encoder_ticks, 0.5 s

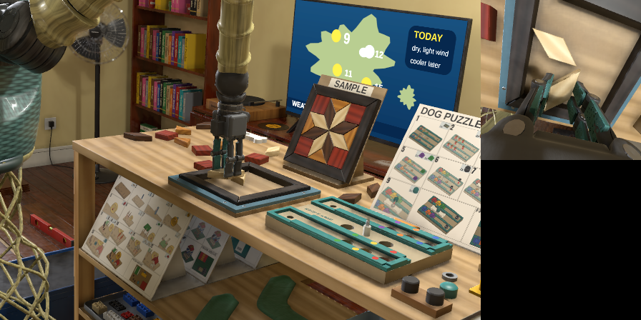R joints 150 43 -7 130 -78 -33 52, 508 -428 967, 0 -1 -100, -14 -99 1, 37. Torso joints 745. Base. Camera -739 -1576 1486, 72 64 -28, 68 -73 7
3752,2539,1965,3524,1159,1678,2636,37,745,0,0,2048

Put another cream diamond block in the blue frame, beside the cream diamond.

3721,2532,1969,3519,1136,1701,2654,0,745,0,0,2048
